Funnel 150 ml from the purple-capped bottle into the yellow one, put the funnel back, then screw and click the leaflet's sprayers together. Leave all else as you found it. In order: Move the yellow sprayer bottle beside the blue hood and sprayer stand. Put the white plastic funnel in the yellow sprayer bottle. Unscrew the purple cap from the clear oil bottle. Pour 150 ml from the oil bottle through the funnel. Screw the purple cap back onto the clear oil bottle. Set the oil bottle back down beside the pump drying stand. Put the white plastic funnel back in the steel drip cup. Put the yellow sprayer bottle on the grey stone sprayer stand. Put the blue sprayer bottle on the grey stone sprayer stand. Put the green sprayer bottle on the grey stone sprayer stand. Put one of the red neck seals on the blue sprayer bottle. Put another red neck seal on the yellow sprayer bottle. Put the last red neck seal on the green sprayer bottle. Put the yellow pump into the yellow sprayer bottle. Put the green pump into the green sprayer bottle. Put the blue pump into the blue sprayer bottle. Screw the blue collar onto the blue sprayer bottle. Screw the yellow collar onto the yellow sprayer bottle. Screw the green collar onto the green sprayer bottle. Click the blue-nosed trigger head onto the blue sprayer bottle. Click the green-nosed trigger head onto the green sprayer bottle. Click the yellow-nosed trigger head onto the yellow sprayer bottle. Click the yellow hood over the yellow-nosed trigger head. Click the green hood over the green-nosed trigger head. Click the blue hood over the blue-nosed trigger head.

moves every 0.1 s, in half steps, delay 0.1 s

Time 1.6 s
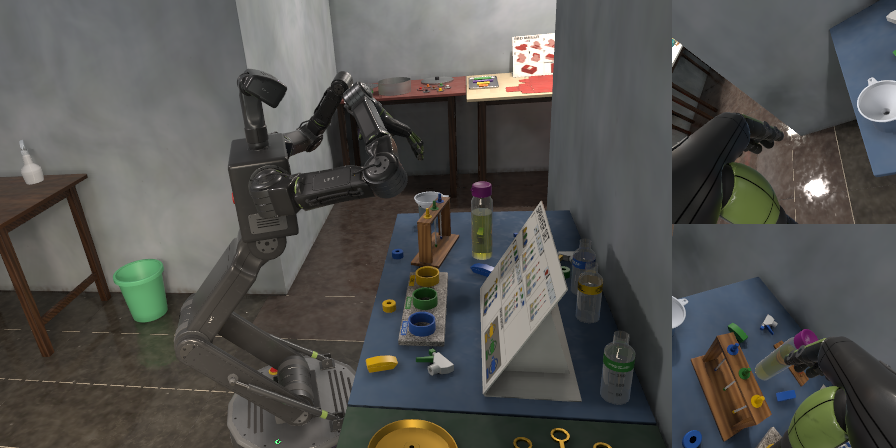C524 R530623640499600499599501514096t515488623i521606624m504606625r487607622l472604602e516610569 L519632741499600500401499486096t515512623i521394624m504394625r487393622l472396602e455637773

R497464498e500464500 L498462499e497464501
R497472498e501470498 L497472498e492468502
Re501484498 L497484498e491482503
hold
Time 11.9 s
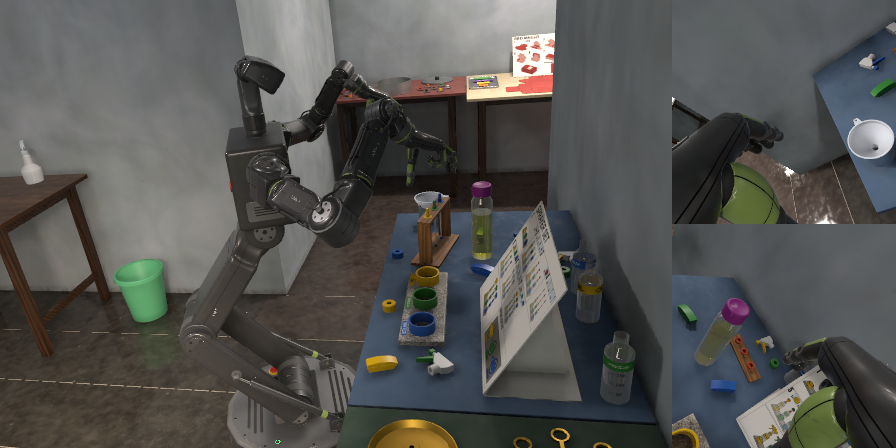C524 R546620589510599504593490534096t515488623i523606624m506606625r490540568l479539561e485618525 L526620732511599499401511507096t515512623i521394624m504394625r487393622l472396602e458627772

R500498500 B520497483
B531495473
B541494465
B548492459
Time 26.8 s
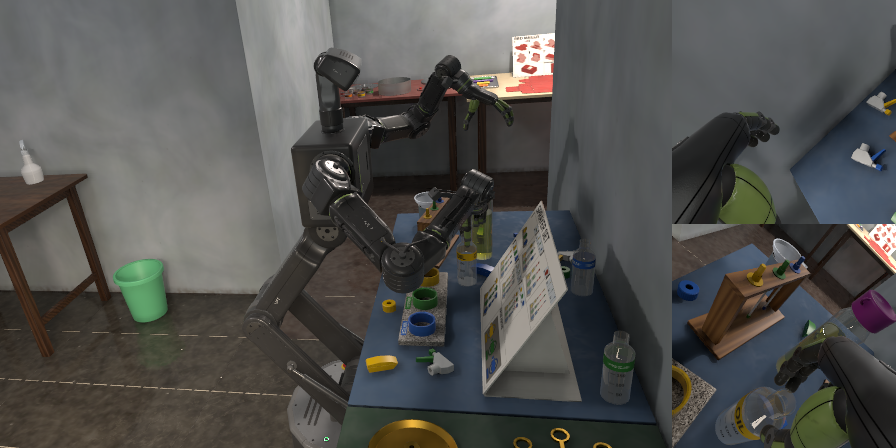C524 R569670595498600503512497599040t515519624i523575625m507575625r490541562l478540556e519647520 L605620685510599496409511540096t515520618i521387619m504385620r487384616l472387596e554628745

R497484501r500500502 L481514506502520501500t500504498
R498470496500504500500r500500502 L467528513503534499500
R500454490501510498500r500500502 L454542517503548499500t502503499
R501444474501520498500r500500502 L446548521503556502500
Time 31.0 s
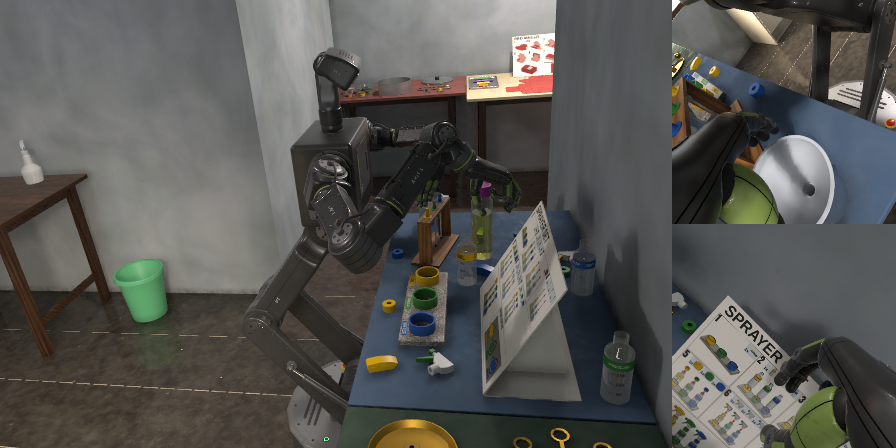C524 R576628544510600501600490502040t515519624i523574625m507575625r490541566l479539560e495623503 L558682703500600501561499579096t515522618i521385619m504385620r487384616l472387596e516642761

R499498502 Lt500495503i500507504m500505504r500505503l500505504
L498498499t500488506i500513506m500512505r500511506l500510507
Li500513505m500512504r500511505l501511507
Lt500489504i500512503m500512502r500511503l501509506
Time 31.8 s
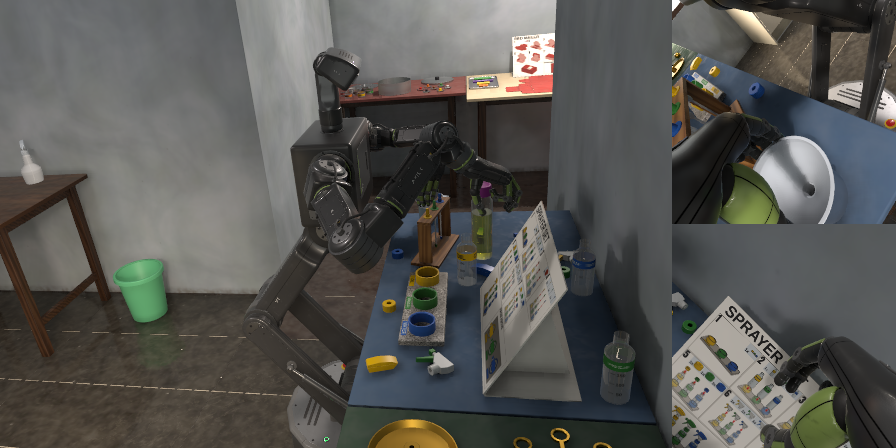C524 R576628544510600501600490502040t515519624i523574625m507575625r490541566l479539560e496623503 L558682703500600501561499579096t515512623i521400625m504402625r487403622l472402606e516642761

Lt501489503i500508502m500502501r500502500l500502501
Lt500485503i500510501m500504500r500502500l500502501
Lt500486503
Lt500484504i499513501m500507500r500505500l500504502
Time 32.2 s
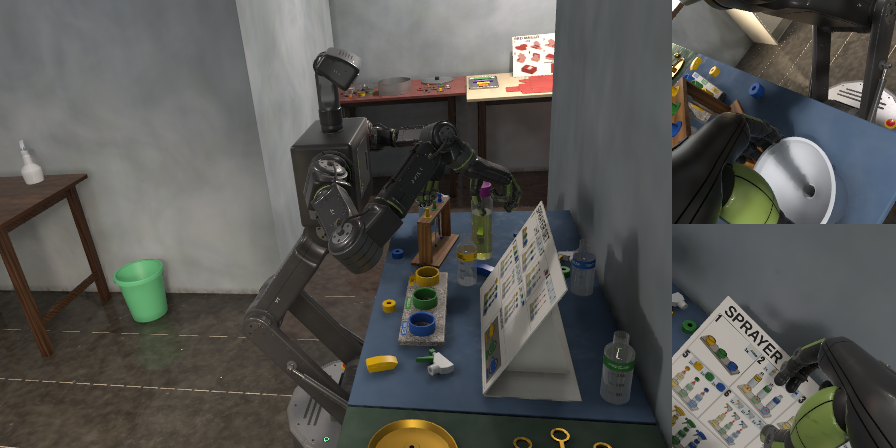C524 R576628544510600501600490502040t515519624i523574625m507575625r490541566l479539560e496623503 L558682703500600501561499579093t515510623i521402625m504403625r488406622l472405607e516642761

hold
L498492499
L500484500t500483504i500510501m500504500
L500464500
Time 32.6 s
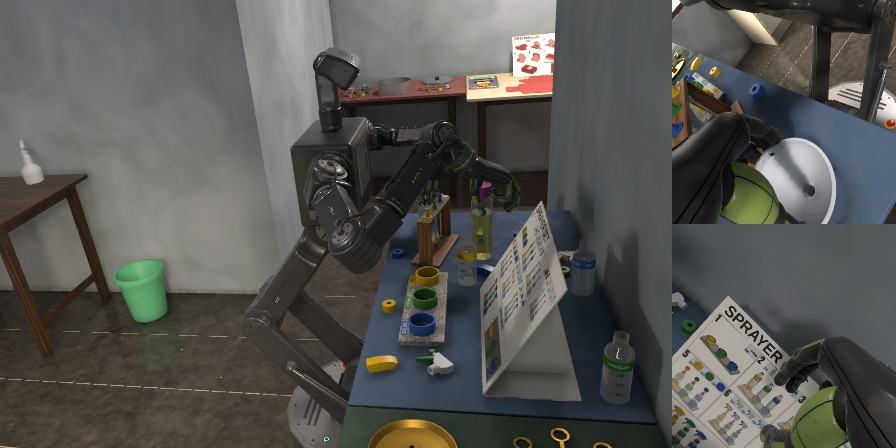C524 R576628544510600501600490502040t515519624i523574625m507575625r490541566l479539560e495623503 L558681703500600501561499579091t515510623i521405625m504405625r487410622l472409609e516642761

L500444500
L497426501
L497416501
L498410499
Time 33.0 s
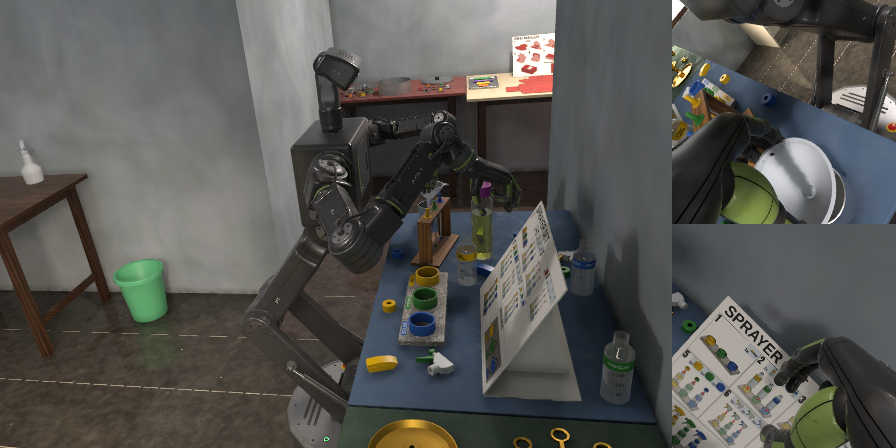C524 R576628544510600501600490502040t515519624i523574625m507575625r490541566l479539560e495623503 L558668704500600501561499579090t515510624i521405625m504405625r487410622l472409609e518638762

L498412499
L500430500
L499450502
L497474501
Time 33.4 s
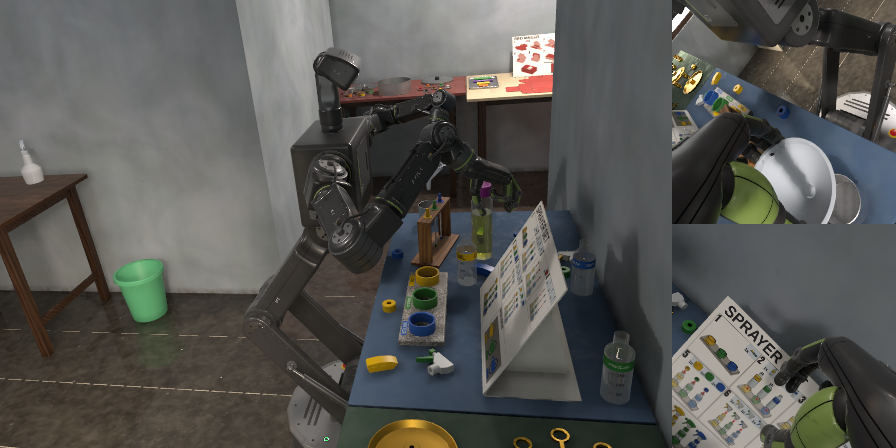C524 R576628544510600501600490502040t515519624i523574625m507575625r490541566l479539560e495623503 L558652703500600502561499579090t515510624i521405625m504405625r487410622l472409609e521626764

hold
hold
hold
Lt500485503i499509501r500502500
Le505516496
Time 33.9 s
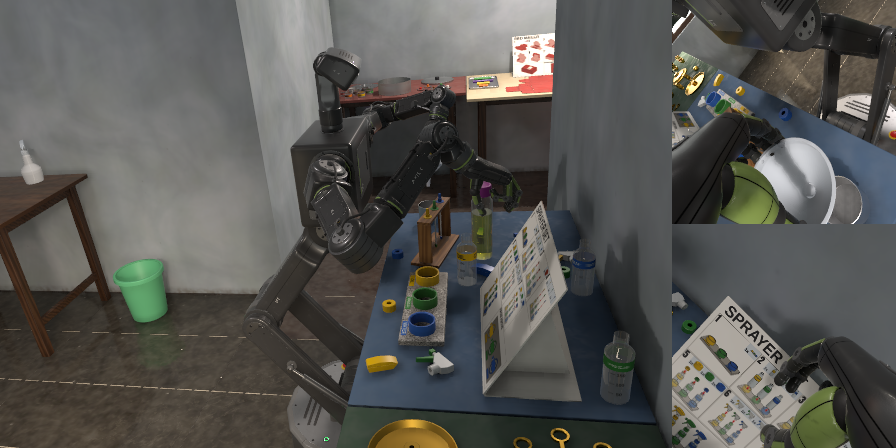C524 R576628544510600501600490502040t515519624i523574625m507575625r490541566l479539560e495623503 L558650704500600501561499579090t515510624i521405625m504405625r487410622l472409609e522623764

Le510540492
Le517556485
L498498499e521560480
Le523556477
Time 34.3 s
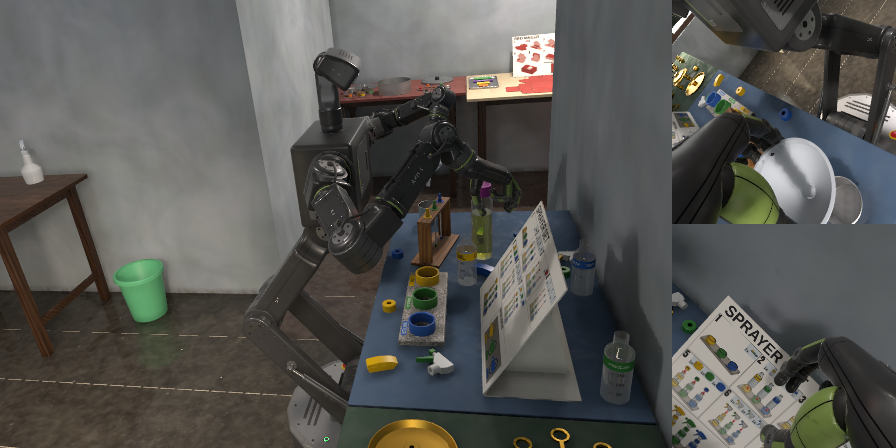C524 R576628544510600501600490502040t515519624i523574625m507575625r490541566l479539560e496623503 L558650704500600501561499579090t515510624i521405625m504405625r487410622l472409609e524631762

hold
hold
hold
L500488486e507476505
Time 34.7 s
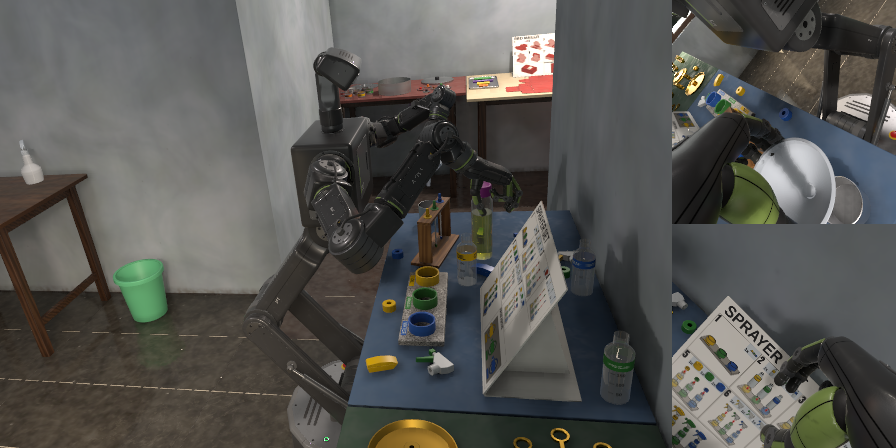C524 R576628544510600501600490502040t515519624i523574625m507575625r490541566l479539560e496623503 L558650703500600502561499579090t515510624i521405625m504405625r487410622l472409609e527638760

L502478470e515458506
L503468456
L505460447
L504456442
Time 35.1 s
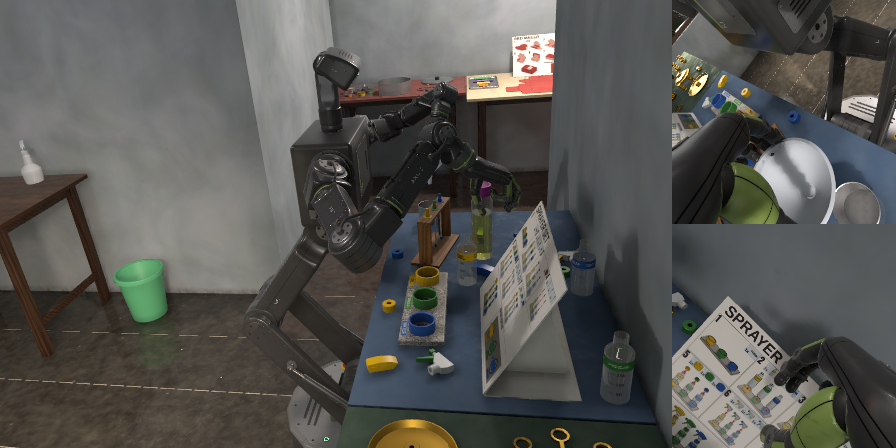C524 R576628544510600501600490502040t515519624i523574625m507575625r490541566l479539560e495623503 L559645696500600502561498579090t515510624i521405625m504405625r487410622l472409609e531633759

L505450426
L506440402e605490429
L508446389e596462427
L507462384e585466422
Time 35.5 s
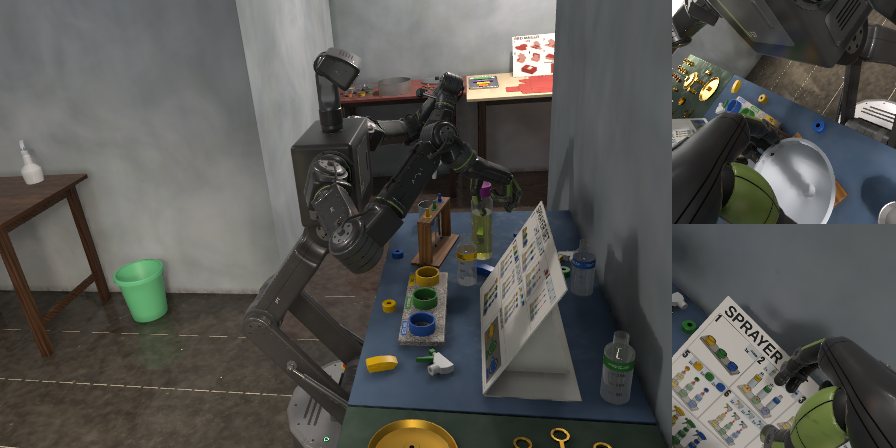C524 R576628544510600501600490502040t515519624i523574625m507575625r490541566l479539560e496623503 L561634679500600502561498579090t515510624i521405625m504405625r487410622l472409609e551634746

L509480378497498501500t499486503i500510501e578484408
L508494375e570496398
L511498371e560494395
L509500373
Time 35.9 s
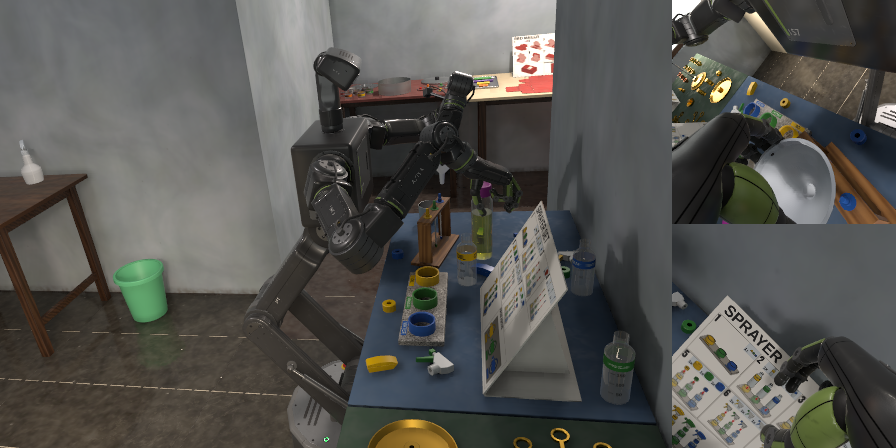C524 R576628544510600501600490502040t515519624i523574625m507575625r490541566l479539560e495623503 L563631652499600503561498579090t514511623i521405625m504406625r487410622l472409609e569629727

L509500373
L510506376
L512514377
L510526379
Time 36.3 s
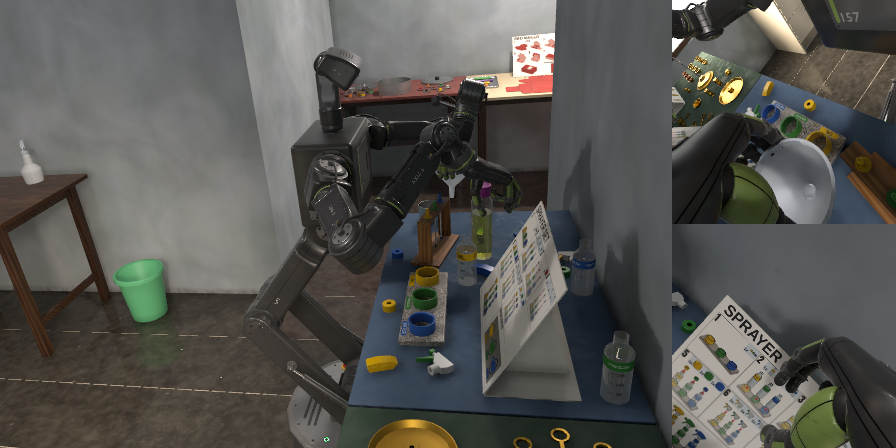C524 R576628544510600501600490502040t515519624i523574625m507575625r490541566l479539560e495623503 L566632624499600503561498579090t514511623i521405625m504406625r487410622l472409609e578627703

L509534388
L509536395
L508530421
L505520450
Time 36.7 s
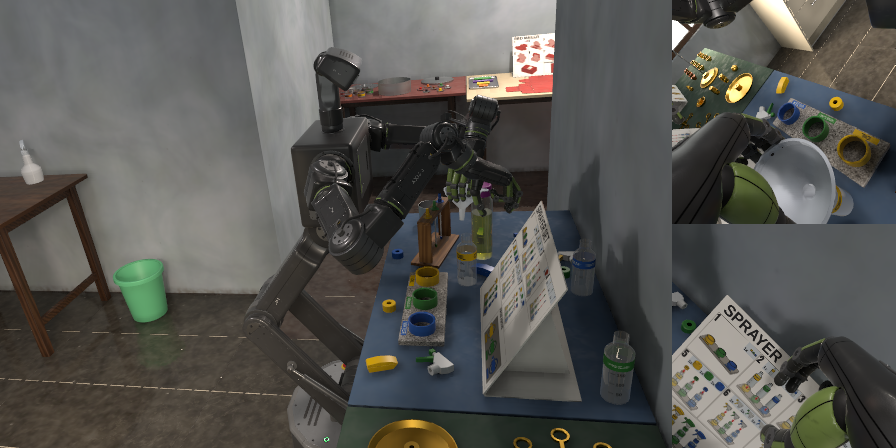C524 R576628544510600501600490502040t515519624i523574625m507575625r490541566l479539560e495623503 L568639600499600503561498579090t514511623i521405625m504406625r487410622l472409609e579627682

L503510478
hold
hold
L501498503498498499500
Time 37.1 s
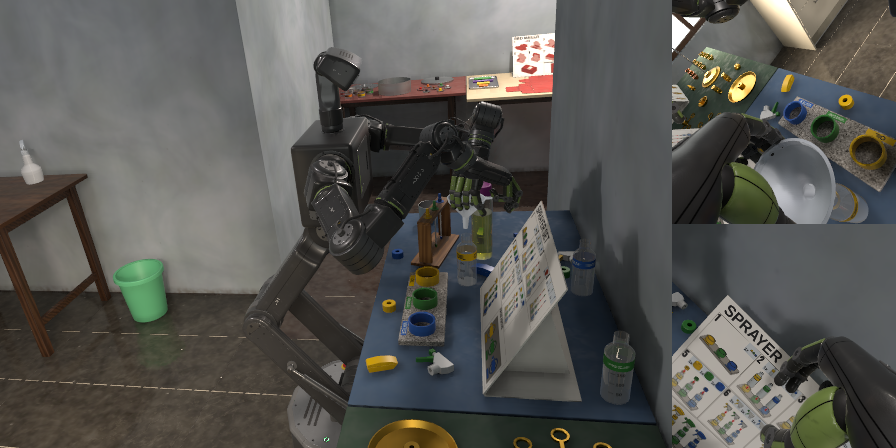C524 R576628544510600501600490502040t515519624i523574625m507575625r490541566l479539560e496623503 L568641595499600502561499580090t514511623i521405625m504406625r487410622l472409609e578628676

L499498502t501486504i499509501
hold
hold
hold
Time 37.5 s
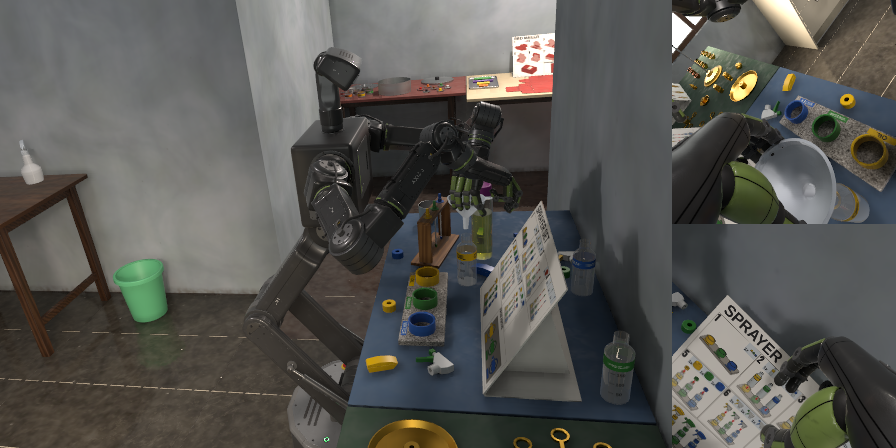C524 R576628544510600501600490502040t515519624i523574625m507575625r490541566l479539560e495623503 L569641595500600501560499580091t515511623i521405625m504406625r487410622l472409609e578628677

hold
L498496506
hold
hold
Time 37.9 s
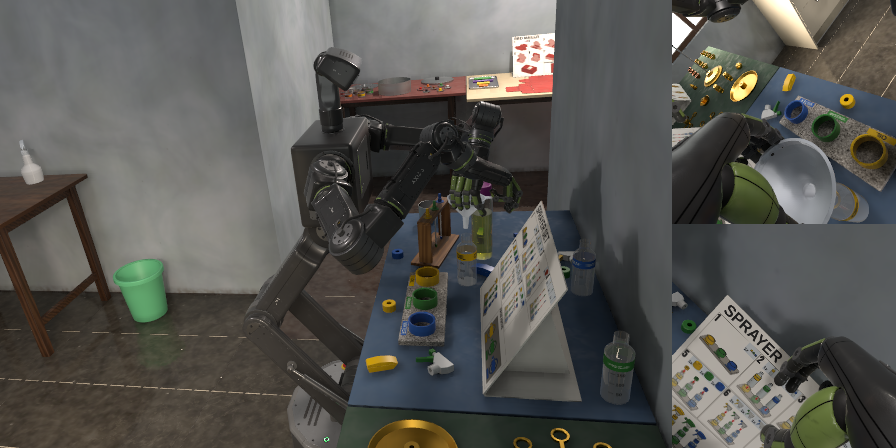C524 R576628544510600501600490502040t515519624i523574625m507575625r490541566l479539560e495623503 L569641595500600501560499580090t515511623i521405625m504406625r487410622l472409609e578628677

hold
L497502501501500498500
L497508498504500498500
L495518497506500499500
L495528497504500498500
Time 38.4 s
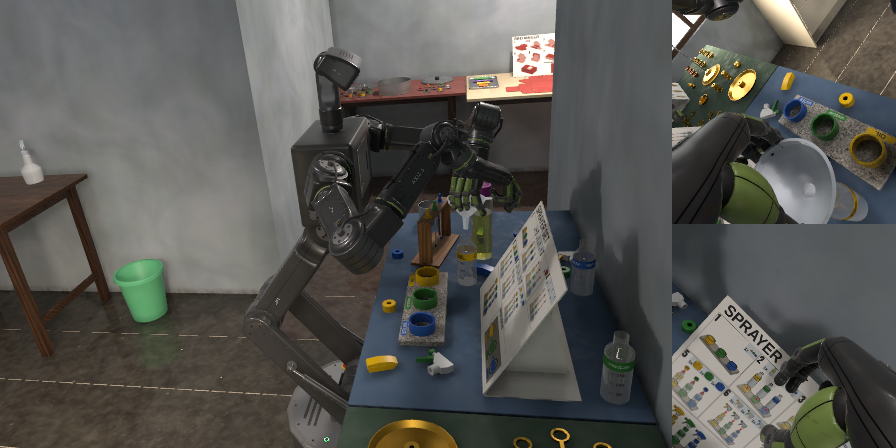C524 R576628544510600501600490502040t515519624i523574625m507575625r490541566l479539560e495623503 L568642595500600502560498580090t515511623i521405625m504406625r487410622l472409609e578628676

L497538501
L498542503
L498540503
L499532502
